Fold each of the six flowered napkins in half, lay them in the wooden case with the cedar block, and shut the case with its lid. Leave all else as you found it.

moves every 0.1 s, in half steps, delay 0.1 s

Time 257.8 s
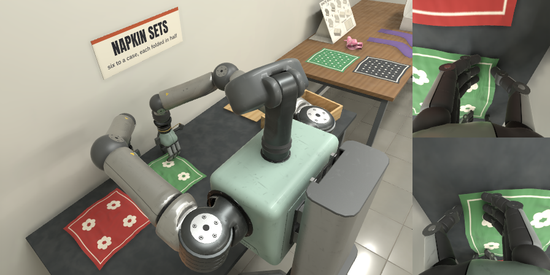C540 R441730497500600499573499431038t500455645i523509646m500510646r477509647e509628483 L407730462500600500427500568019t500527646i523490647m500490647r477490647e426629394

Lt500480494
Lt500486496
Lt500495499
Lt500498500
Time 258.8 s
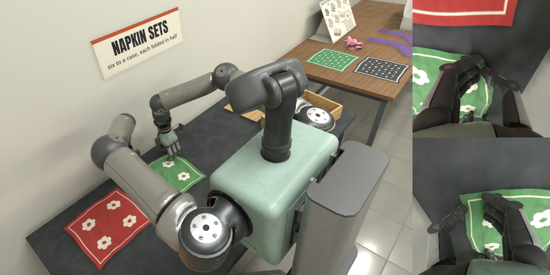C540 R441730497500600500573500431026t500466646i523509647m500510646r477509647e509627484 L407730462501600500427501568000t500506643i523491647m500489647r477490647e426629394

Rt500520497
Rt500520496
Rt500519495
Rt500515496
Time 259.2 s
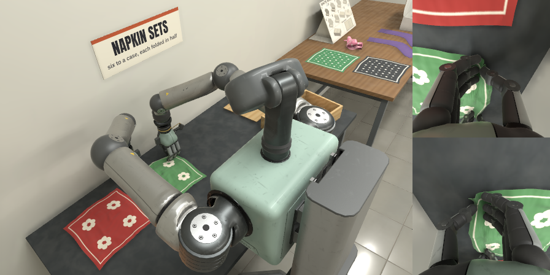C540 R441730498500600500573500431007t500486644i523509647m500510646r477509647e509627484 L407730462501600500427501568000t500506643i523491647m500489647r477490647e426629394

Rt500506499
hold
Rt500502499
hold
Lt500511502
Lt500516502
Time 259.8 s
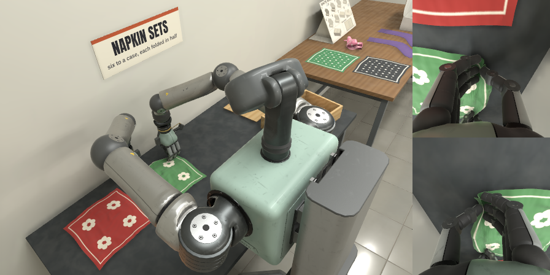C540 R441730497500600499573500431000t500494643i523509647m500511647r477509647e509628484 L407730462501600500427501568000t500506643i523491647m500489647r477490647e426629394

Lt500520504
Rt500502499 Lt500521502
Lt500521502
Lt500521501
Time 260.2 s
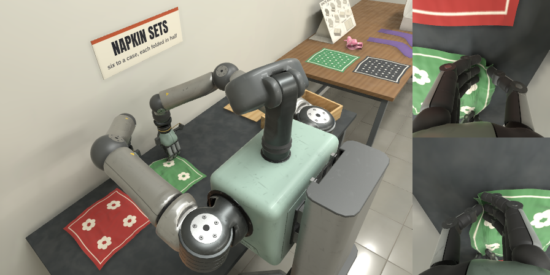C540 R441730497500600500573500431000t500494643i523509647m500511647r477509647e509628484 L407730462501600499427501568014t500522645i523491647m500490647r477490647e426629394

Lt500521500
Lt500520499
hold
hold
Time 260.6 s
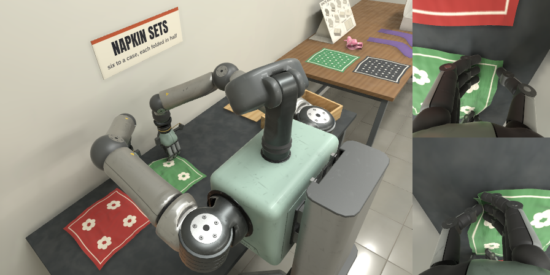C540 R441730497500600499573500431000t500494643i523509647m500511647r477509647e509628484 L407730462501600500427501568032t500540645i523491647m500491647r477490647e426629394

hold
hold
hold
Rt500484502
Rt500480504
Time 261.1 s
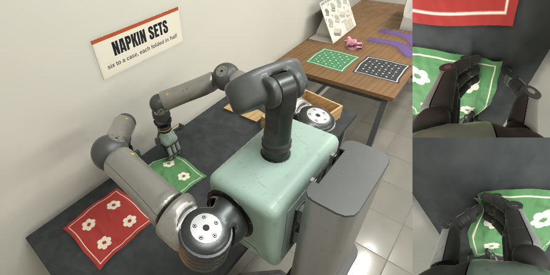C540 R441730497500600499573500431000t500494643i523509647m500511647r477509647e509628484 L407730462501600499427501568040t500548645i523491647m500490647r477490647e426629394

Rt500479504
Rt500479502m500499500
Rt500477502
Rt500474501
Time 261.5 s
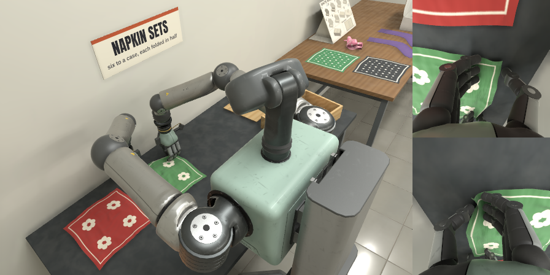C540 R441730497500600499573500431017t500475646i523509647m500510646r477509647e509627484 L407730462501600499427501568040t500549645i523491647m500490647r477490647e426629394

R500502500t500472500
Rt500472498
Rt500474496
Rt500481495
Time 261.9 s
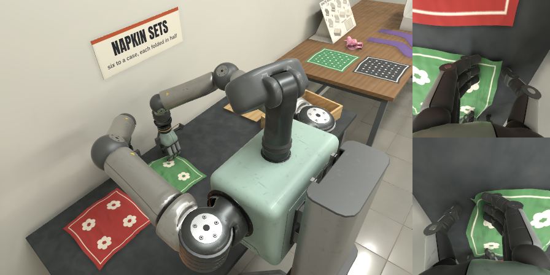C540 R441730497500600500573500431045t500447646i523510647m500510646r477509647e509628484 L407730462501600499427501568040t500549645i523491647m500490647r477490647e426629394

Rt500501499
Rt500510501
R501500498t500513502
R501496498t500509501 L502496497499500502500
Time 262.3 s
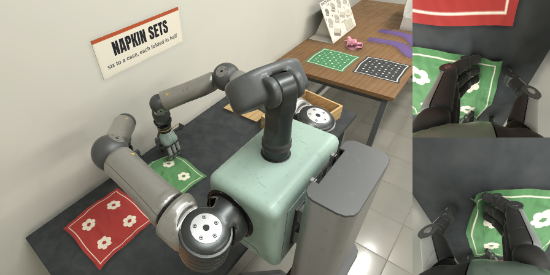C540 R441730497500600499573499431049t500443644i523510647m500510646r477509647e509628483 L407730462501600499427501568040t500549645i523491647m500490647r477490647e426629394

R501490498503500500500 L502492497
R503488495t500503500 L505490496
R506490492 L506490495
R510494490 L510492492
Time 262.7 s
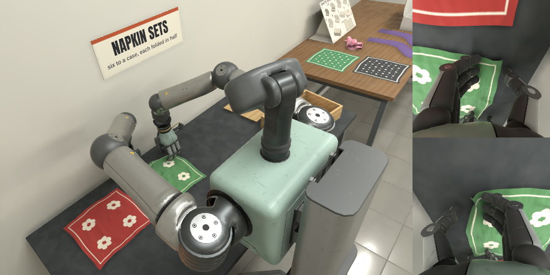C540 R441729497501600500573500431043t500450645i523510647m500510646r477509647e509627483 L407729462500600499427501568040t500549645i523491647m500490647r477490647e426628394

R511496491 L513496495
L509498497
R502498497
hold
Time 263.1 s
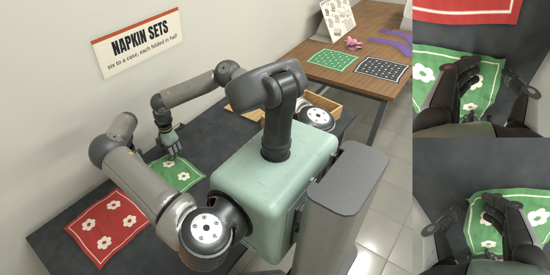C540 R442728496500600501573500431042t500450645i523510647m500510646r477509647e511626485 L409728461500600499427501568040t500549645i523491647m500490647r477490647e426627393

R502498497
Lt500504500
hold
hold
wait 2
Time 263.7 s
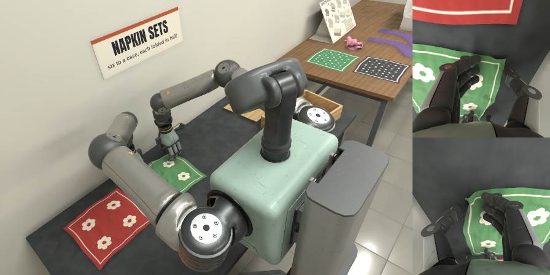C540 R442728496501600500573500431042t500450645i523510647m500510646r477509647e511625484 L409728461500600499427501568043t500551645i523491647m500490647r477490647e426627393

hold
hold
L502498497
hold
hold
Rt500507500
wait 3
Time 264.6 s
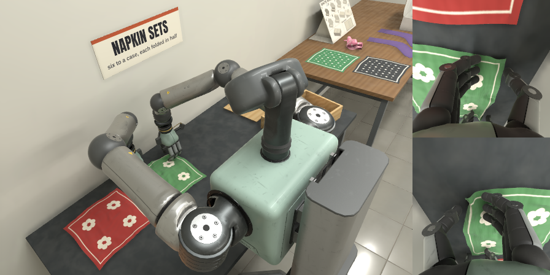C540 R442728496501600500573500431038t500454645i523510647m500510646r477509647e511625484 L409728461500600499427501568044t500552645i523491647m500490647r477490647e426627393

hold
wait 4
R501504498 L502504497
R501508498 L502508497
R501508498 L501508498
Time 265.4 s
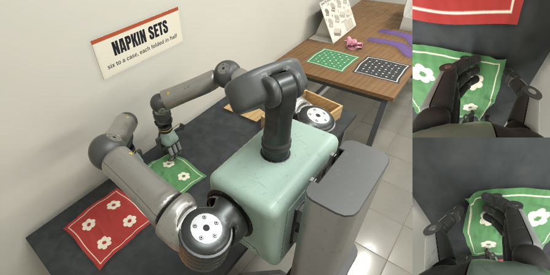C540 R442728496501600500573500431035t500457645i523510647m500510646r477509647e511626484 L409728461500600499427501568044t500552645i523491647m500490647r477490647e425627393

R501506498 L501506498
R504504498
L502502497
L501502498
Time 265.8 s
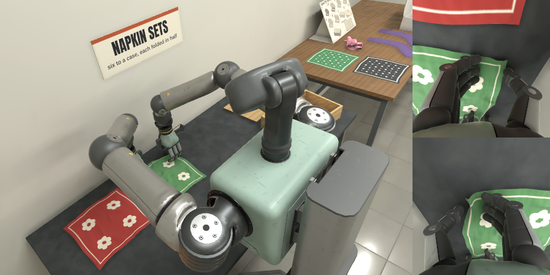C540 R442730496500600501573500431035t500457645i523509647m500510646r477509646e510627484 L409730461500600499427501568044t500552645i523491647m500491647r477491647e425628393

hold
Lt500487500
Lt500477501
Lt500478501
Lt500480500
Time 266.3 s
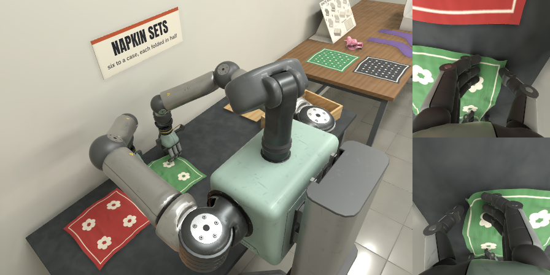C540 R442730495500600501573500431035t500457645i523509647m500510646r477509646e510627484 L409730461500600499427501568031t500540646i523491647m500491647r477491647e426628393

L502502497499500502500t500480499
Lt500480498
Lt500481498
Lt500481497
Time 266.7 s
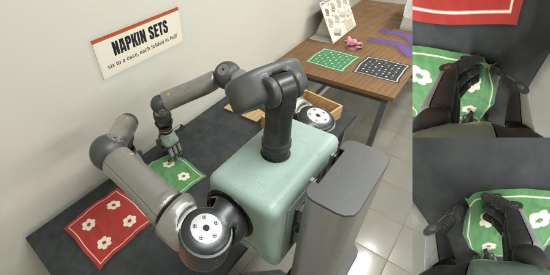C540 R442730495501600500573500431035t500457645i523509647m500510646r477509646e510627484 L409730461499600499426500568014t500522646i523490647m500490647r477490647e426628393

Lt500485497
hold
hold
hold
Rt500520500
